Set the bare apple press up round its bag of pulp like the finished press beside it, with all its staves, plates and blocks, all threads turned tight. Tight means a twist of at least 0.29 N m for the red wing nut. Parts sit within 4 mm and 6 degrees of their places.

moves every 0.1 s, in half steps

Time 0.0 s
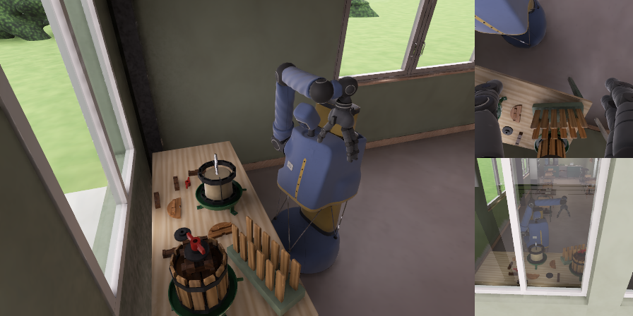C532 R600649500500600500550500414152t500408677i515590678m485590678e561598605

R501498502t500501500i500498500m500498500
Rt500495497i500497500m500497500
Rt500511504i500479506m500479506
Rt500527509i500478506m500478506
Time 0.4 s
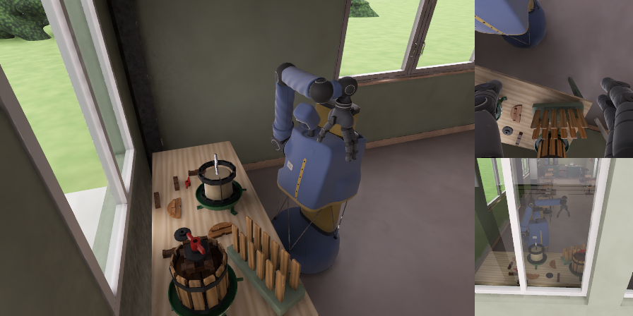C532 R600648500501600500550500414144t500412678i515579681m485579681e561598605

Rt500527509i500478505m500478505
Rt500523506i500478503m500478503
Rt500514502i500478502m500478502
Rt500510501i500478501m500478501
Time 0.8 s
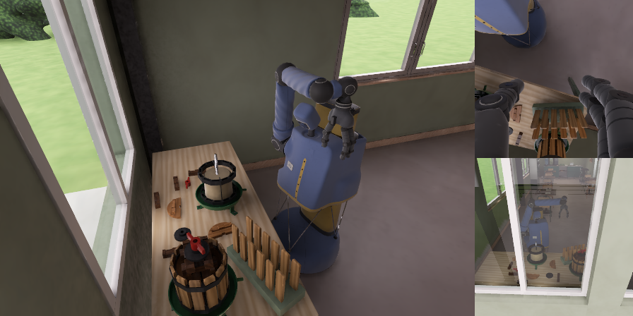C532 R600649500500600500550500414088t500441686i515551686m485551686e561598605

Rt500507500i500483499m500483499
Rt500508499i500489498m500489498
Rt500509499i500492498m500492498
Rt500510498i500493497m500493497
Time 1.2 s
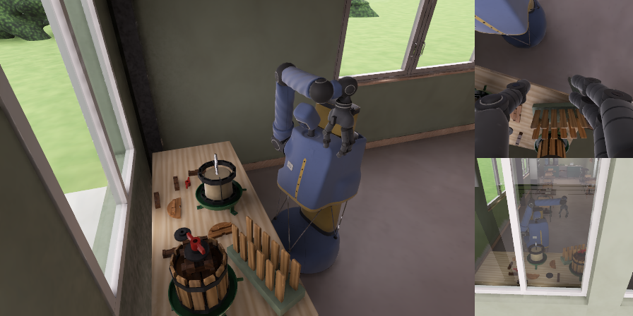C532 R600649500500600500550500414062t500451685i515536684m485536684e561598605

Rt500511497i500493497m500493497
Rt500510497i500494497m500494497
Rt500511496i500494497m500494497
Rt500511496i500494497m500494497
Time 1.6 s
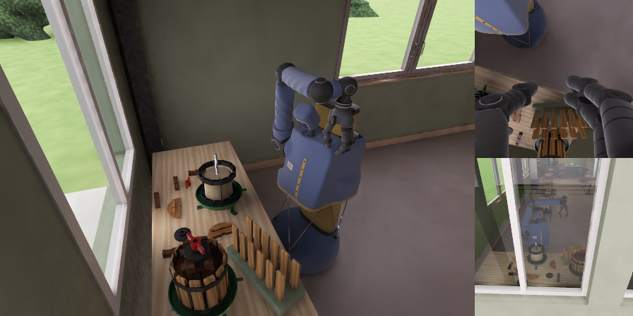C532 R600649500500600500550500414040t500465681i515528680m485528680e561598605

R504498502t500511495
hold
R504498502
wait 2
R501496502
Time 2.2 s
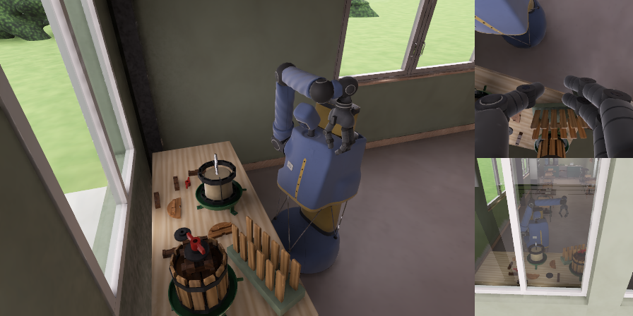C532 R600648500500600500550500414028t500474677i515525678m485525678e561598605

R501492502e499496498
R501486502e500486500
R504476502e502476499
R504468502e500468500
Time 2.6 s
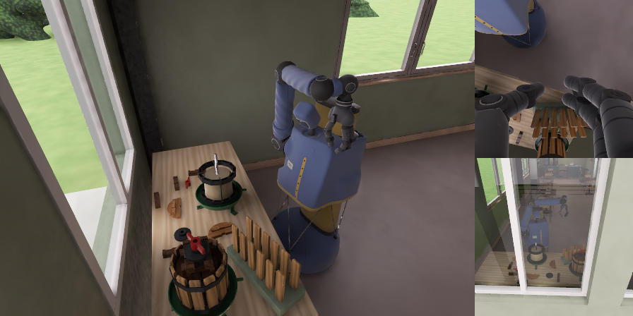C532 R600646500500600500550500414028t500474677i515525678m485525678e561595605

R501458502e497462500
R501452502e492460499
R501444502e483460498
R501448502e490460497
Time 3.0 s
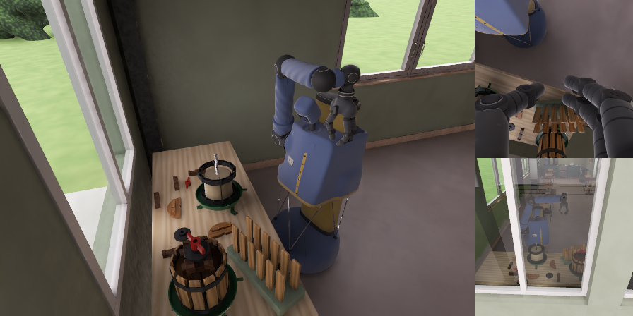C532 R600636500500600500550500414028t500474677i515525678m485525678e559587605

R501452502e496458498
R503456500e502456499
R503454500e499456498
R503454500e499456498
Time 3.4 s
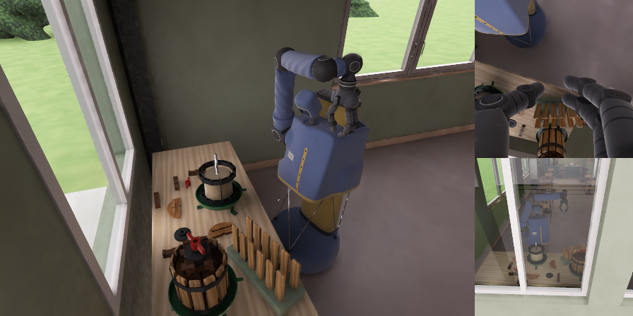C532 R600627500500600500550500414028t500474677i515525678m485525678e559578605

R501452502e497456500
R502456503e500456500
R502456503e499458498
R503456500e499458498
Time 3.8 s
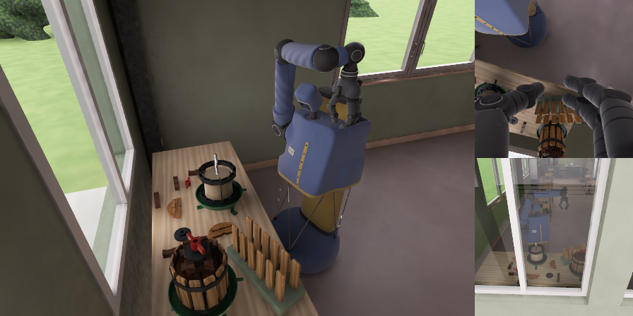C532 R600618500500600500550500414028t500474677i515525678m485525678e559569605

R503456500e499458498
R501456502e499458498
R501456502e499458498
R501454502e496458498
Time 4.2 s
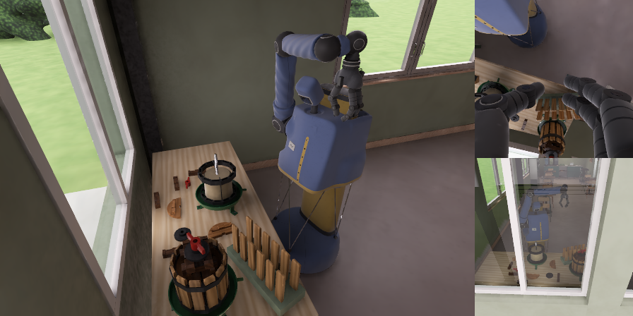C532 R600609500500600500550500414028t500474677i515525678m485525678e559560605

R504456502e499458498
R504454502e499458498
R503456500e499458498
R501458502e502458499
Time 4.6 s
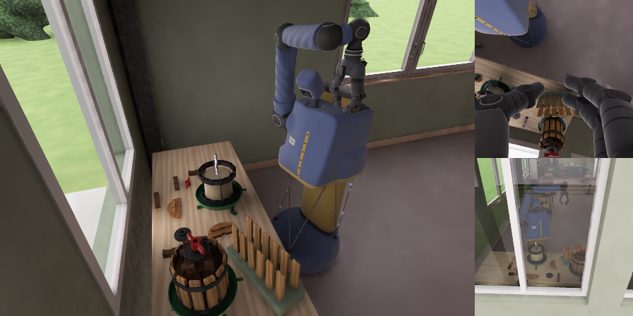C532 R600599500500600500550500414028t500474677i515525678m485525678e559551605

R501456502e499458498
R502456503e499458498
R504456502e499458498
R503456500e499458498
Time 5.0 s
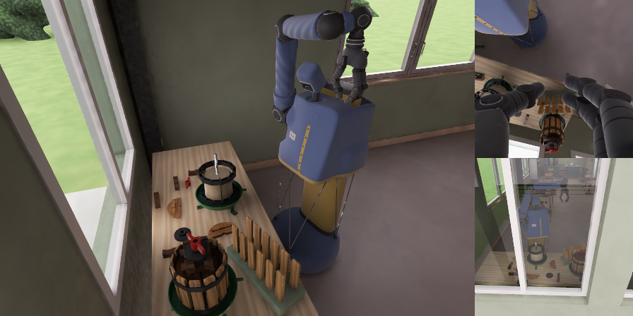C532 R600591500500600500550500414028t500474677i515525678m485525678e559542605

R503454500e499458498
R501454502e497458500
R502458503e502458499
R502464503e509456498
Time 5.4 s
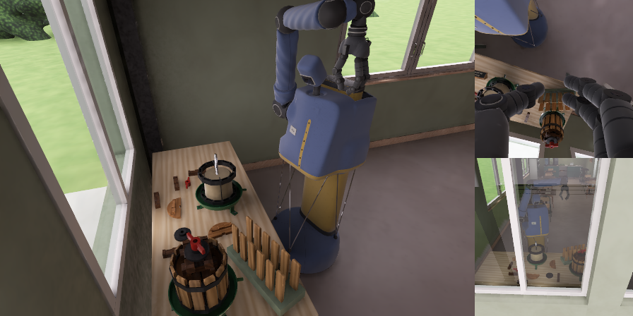C532 R600582500500600500550500414028t500474677i515525678m485525678e559533605

R503474500e514462499
R503484500e509478498
Re498494497
hold
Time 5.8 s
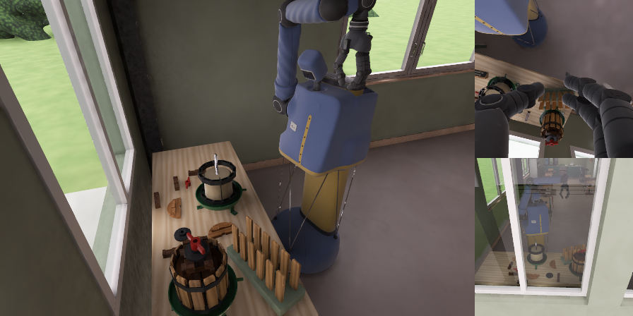C532 R600578500500600500550500414028t500474677i515525678m485525678e562528605

hold
hold
hold
hold
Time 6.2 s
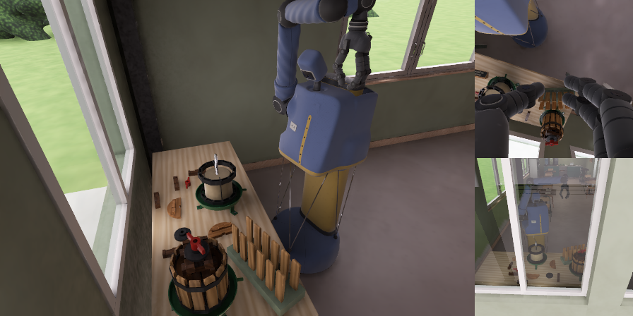C532 R600578500501600500550500414028t500474677i515525678m485525678e561528605

B500503498
B500509495
B499516491
B499522488
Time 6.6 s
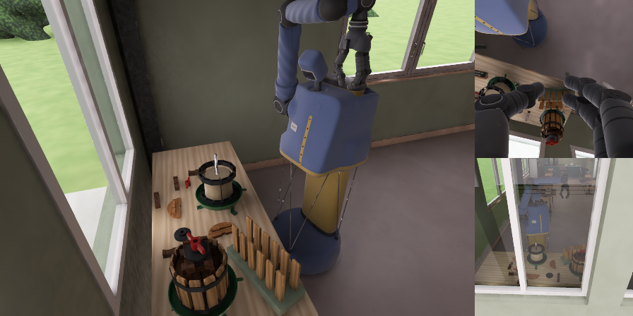C532 R600578498501600500549499413028t500474677i515525678m485525678e563528603

B499528484
B499534481
B499540478
B499546475
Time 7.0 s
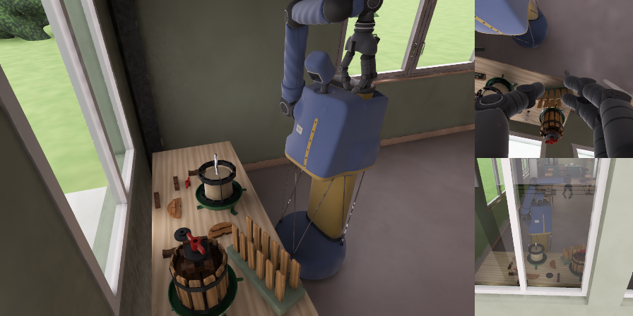C532 R601578487501600500545500410028t500474677i515525678m485525678e569528594

B499551472
B499555469
B499559467
B499563464
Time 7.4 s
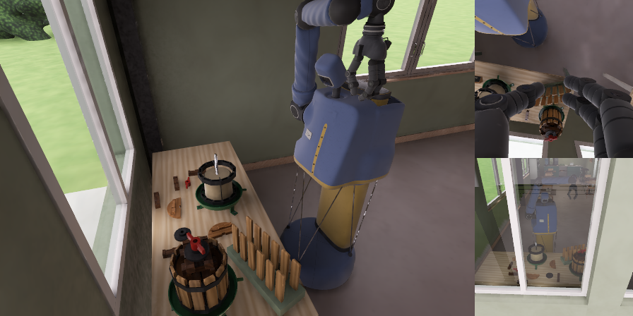C532 R601578469501600500537500407028t500474677i515525678m485525678e578528579

B500566463
B500570461
B499572460
B499573459
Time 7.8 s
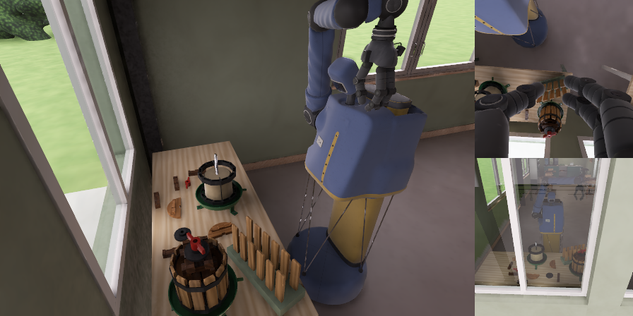C532 R598578447501600500526500403028t500474677i515525678m485525678e588528558

B500574459
B500575458
B499575458
B499575458
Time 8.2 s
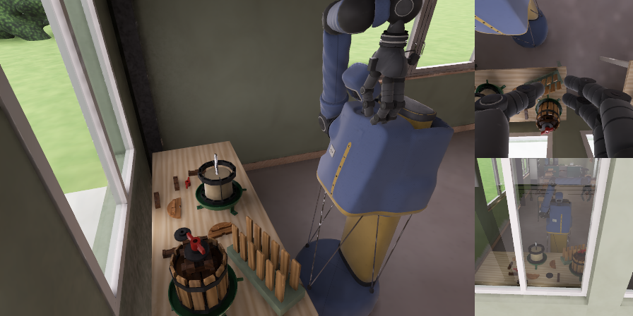C532 R592578423501600500514500401028t500474677i515525678m485525678e596528535

B500574459
B500572459
B499570461
B499567462
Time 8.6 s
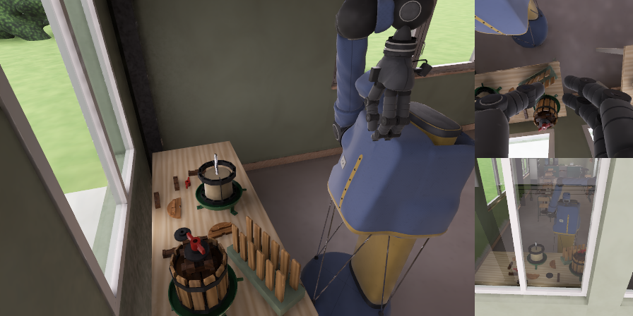C532 R584578401501600500502500400028t500474677i515525678m485525678e601528512

B499564464
B499561466
B499557469
B500552471
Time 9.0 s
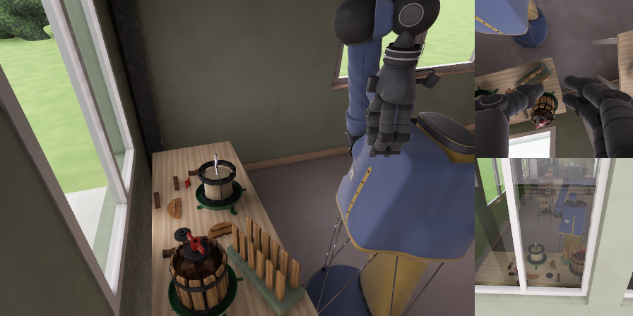C532 R576578383500600500492500400028t500474677i515525678m485525678e603528491

B499546474
B499542477
B499536480
B499530483
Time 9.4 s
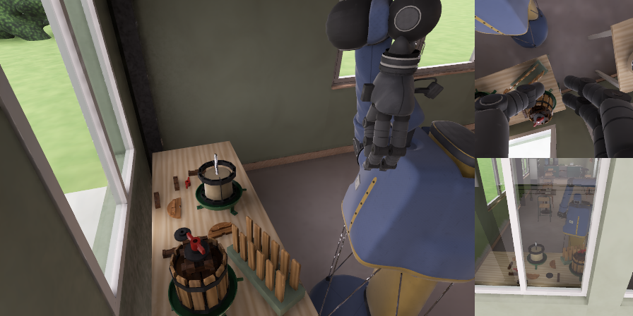C532 R568578371500600500486500401028t500474677i515525678m485525678e603528477

B499524486
B500518490
B500512493
hold
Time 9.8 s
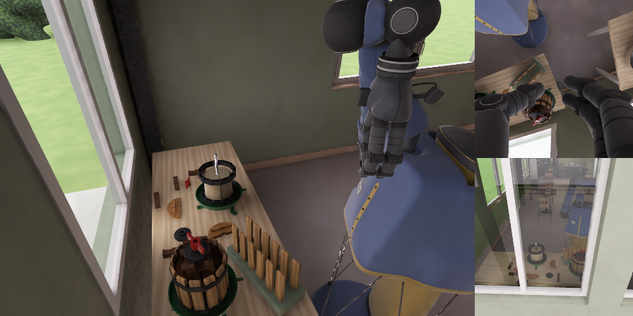C532 R564578365500600500482500402028t500474677i515525678m485525678e603528471

hold
hold
hold
hold
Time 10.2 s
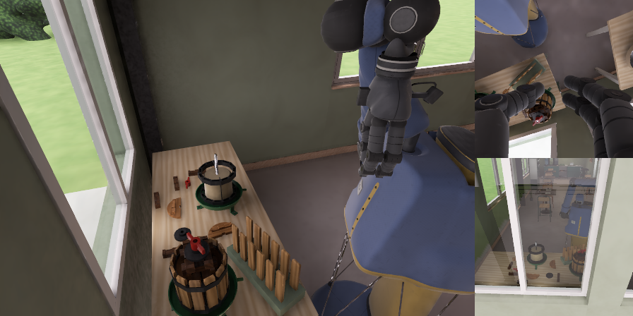C532 R565578366500600500482500402028t500474677i515525678m485525678e603528471

hold
R503494498
R503482500e497486500
R503466500e500466500
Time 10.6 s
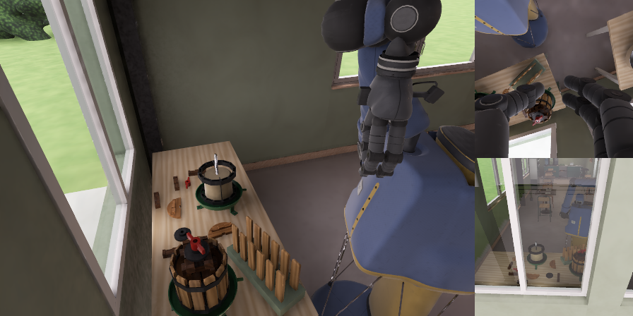C532 R564577366500600500482500402028t500474677i515525678m485525678e602527471

R503450500e497456502
R504444499e486458508
R503446500e488458507
R503452500e497456502
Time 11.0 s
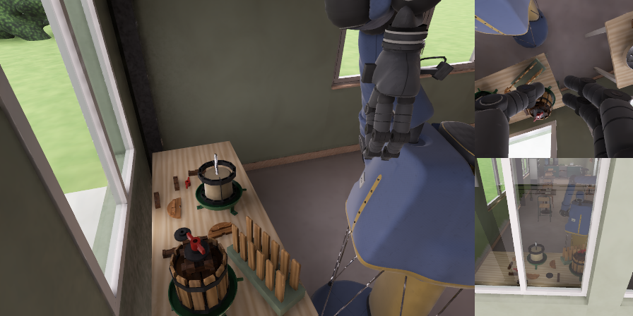C532 R565567366500600500482500402028t500474677i515525678m485525678e601518472

R503460500e503456498
R504472499e511458489
Re508476491
hold
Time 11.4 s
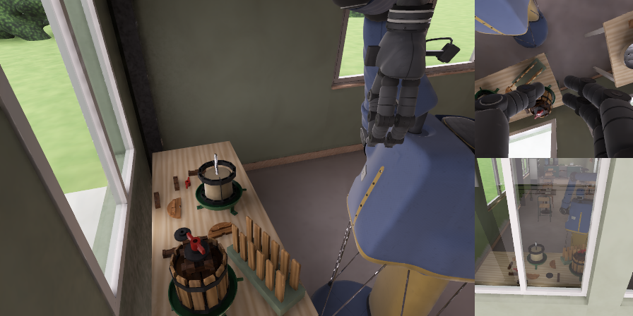C532 R565561366500600500482500402028t500474677i515525678m485525678e604510471

R502500499
hold
hold
R506494501
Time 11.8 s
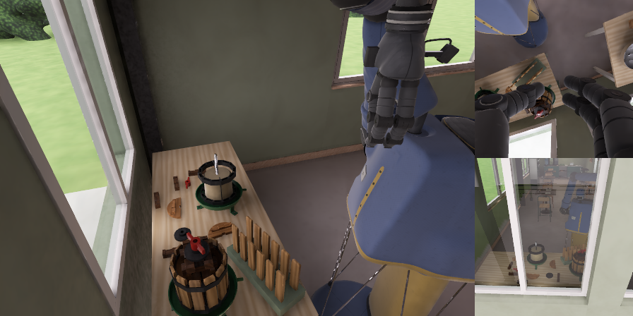C532 R564561366500600500482500402028t500474677i515525678m485525678e603510471

R506484501e500486500
R503468500e499468498
R502452499e496456501
R503444498e488456507
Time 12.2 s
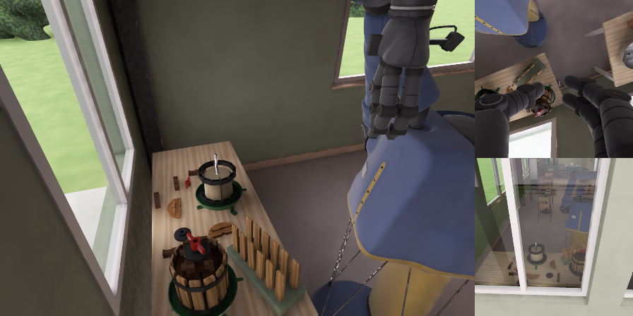C532 R565555366500600500482500402028t500474677i515525678m485525678e603505471

R503446500e489458506
R503450500e495456504
R503456500e503456498
R504470499e510458490
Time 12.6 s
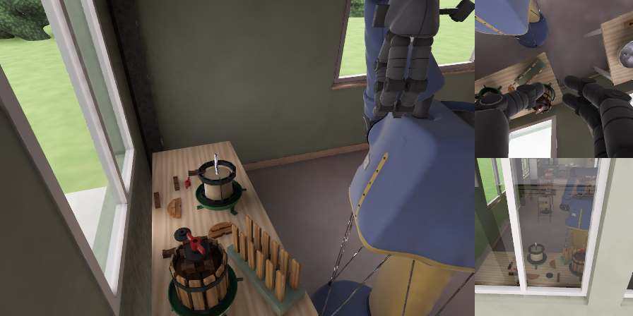C532 R564545366500600500482500402028t500474677i515525678m485525678e602496472

Re508476491
hold
hold
hold
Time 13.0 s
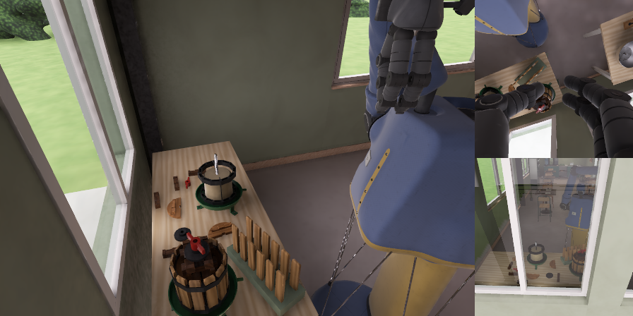C532 R565544366500600500482500402028t500474677i515525678m485525678e603493471

hold
R504494499
R506484498e498488501
R504468499e498470501
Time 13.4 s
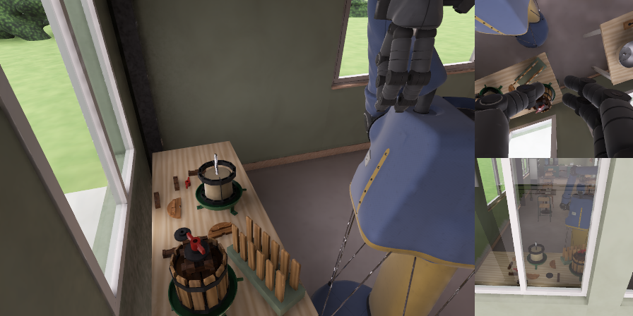C532 R565542366500600500482500402028t500474677i515525678m485525678e603492471

R503452500e494458502
R503444500e488456507
R503444500e488458507
R503450500e495458504
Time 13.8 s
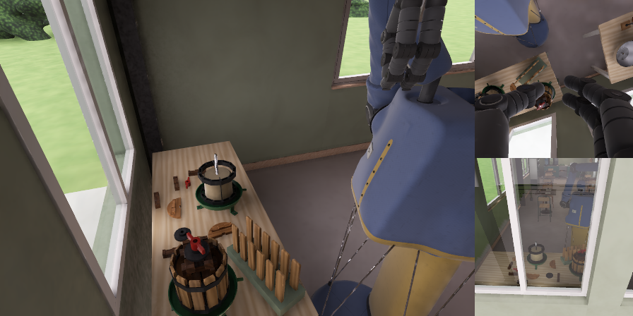C532 R565532366500600500482500402028t500474677i515525678m485525678e601483472

R503458500e500458497
R504470499e511456489
R504484499e510472490
hold
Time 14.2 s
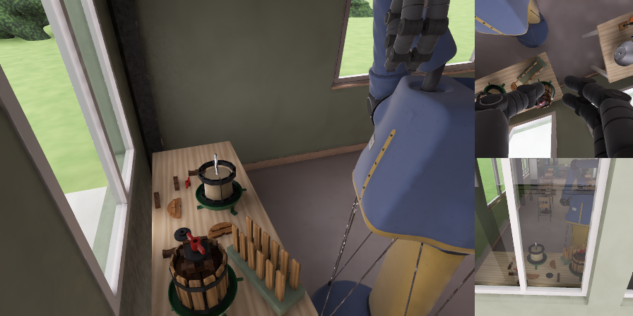C532 R565526366500600500482500402028t500474677i515525678m485525678e604475471

hold
hold
hold
R504498499
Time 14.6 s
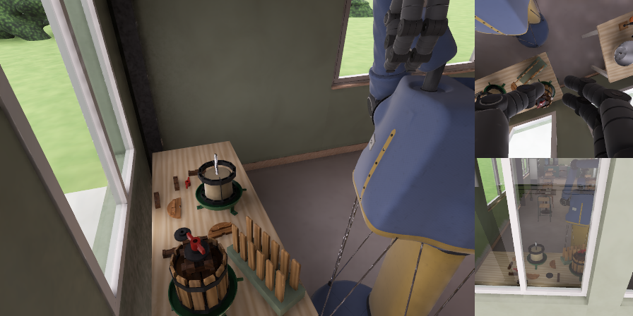C532 R564526366500600500482500402028t500474677i515525678m485525678e603475471

R506498498500502500500
R504502499500506497500
R501504502498510494500
R497508502497516490500
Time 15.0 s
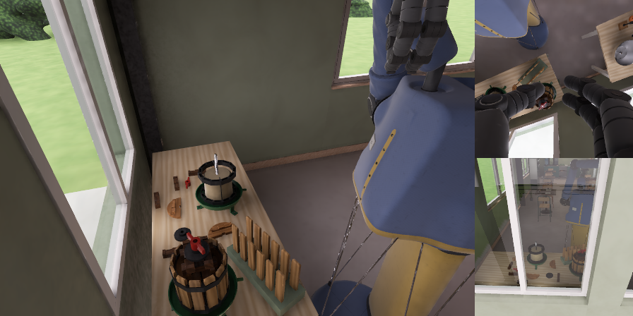C532 R565527366502600499478500402028t500474677i515525678m485525678e602475471

R497510502496520485500
R495514504497526482500
R494516502495532481500e475504527
R493518500496538478500e474504532
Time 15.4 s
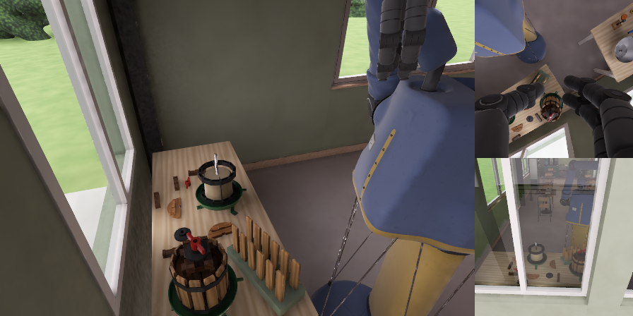C532 R563530366514599496461501408028t500474677i515525678m485525678e596476476

R489522499496542475500e464506535
R480524497496548472500e456510539
R472528496497552470500e455512543
R466534496497558467500e453514547
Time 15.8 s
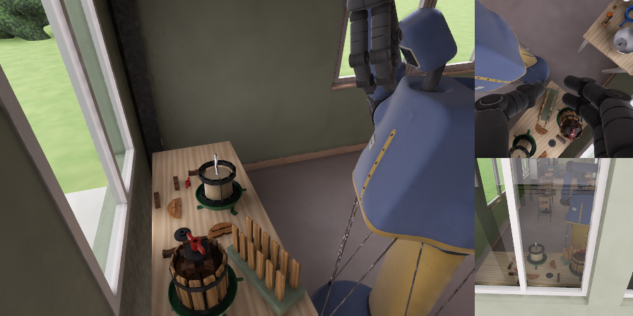C532 R559535365530594487434511426028t500474677i515525678m485525678e588479483

R458538495499562466500e452516549
R452542494499564466500e451520551
R444550495502568466500e447522556
R434558496505572464500e447528559
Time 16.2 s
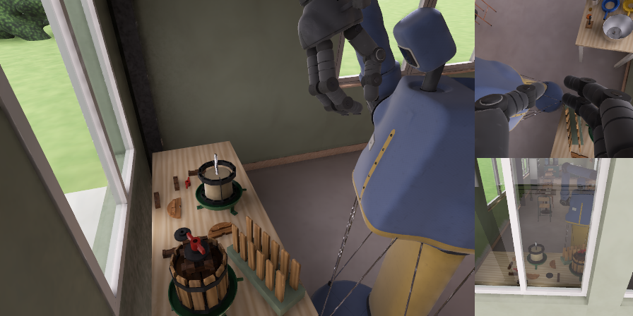C532 R549544364544585470413532462028t500474677i515525678m485525678e577483494

R424568500506574462500e442530559
R414582506508576464500e444534561
R409594512510576464500e445538563
R404606523513578465500e443542564
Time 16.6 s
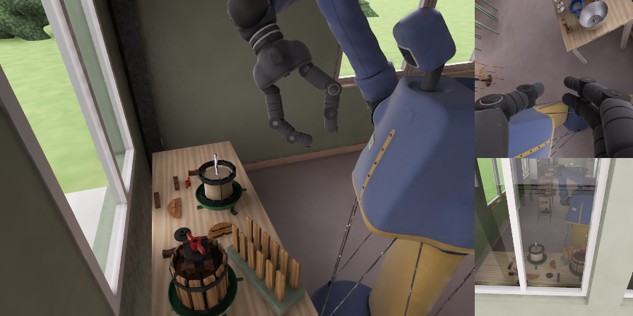C532 R531560364545575451418557511028t500474677i515525678m485525678e564490506

R404620533518580464500e444546565
R406632545520578467500e448548563
R409644555522578470500e449552562
R414654569525576470500e450554563
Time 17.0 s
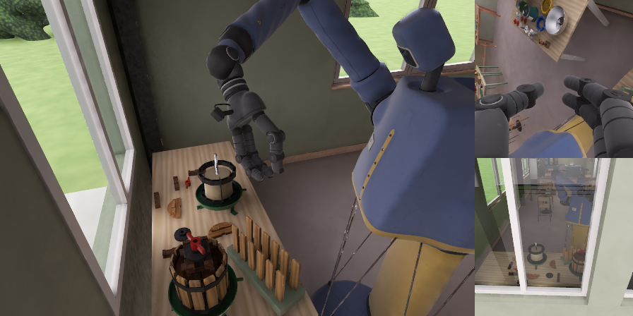C532 R510588373534572439455569557028t500474677i515525678m485525678e552501519

R424660581528574474500e454556561
R435666593529572475500e457556559
R449670605531568478500e459558554
R461670613533564480500e462560552
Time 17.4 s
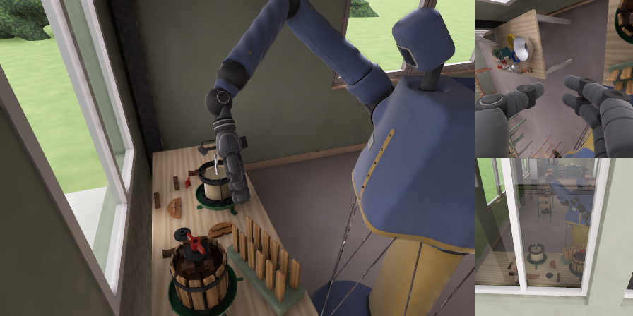C532 R495622392518579441504560580028t500474677i515525678m485525678e542514532

R476664619535562483500e464562548
R489656624536556485500e467560546
R500648628536552488500e472558542
R510638628535548490500e474558538
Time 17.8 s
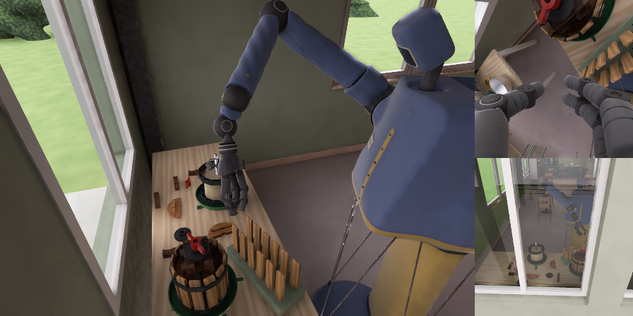C532 R491656418507589455543538582028t500474677i515525678m485525678e535527544

R518626625535542493500e477556535
R526610619534536494500e479552531
R529598614532534496500e482550529
R530584605530530497500e484546525
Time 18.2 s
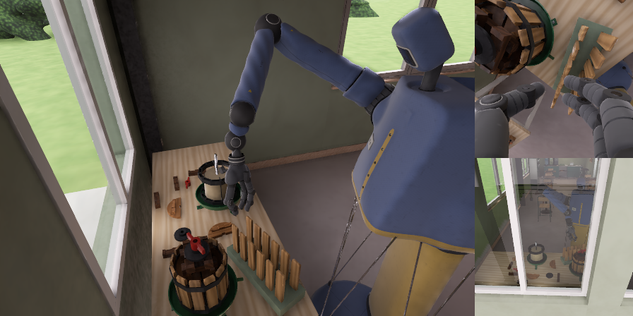C532 R495680445502597474567518572028t500474677i515525678m485525678e532538552

R532574597528524496500e486544521
R531560587524520499500e489536519
R531550577523516500500e489534516
R527540565520514500500e490530513
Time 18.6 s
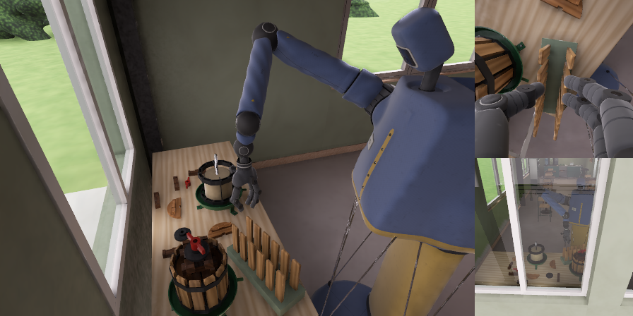C532 R501694464500600490577506563028t500474677i515525678m485525678e530546558

R522532551517510499500e491528512
R516522538513508500500e495520509
R512514526508506501500e496514505
R508506514e498508504
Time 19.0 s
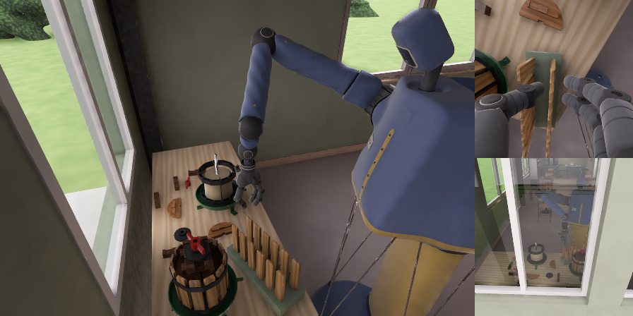C532 R505700474500600499581501558028t500474677i515525678m485525678e529550560

R505500504503500500500e497506500
hold
hold
hold
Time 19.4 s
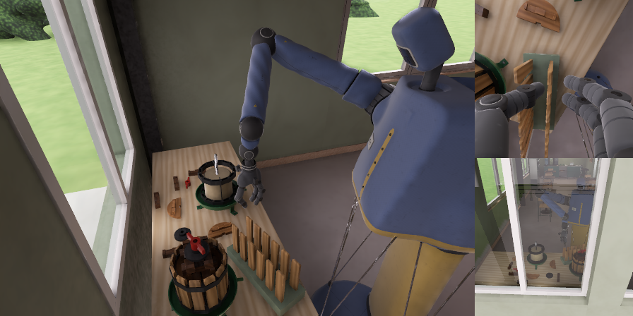C532 R505700474500600500581500558028t500474677i515525678m485525678e528550560

hold
hold
hold
R501496494
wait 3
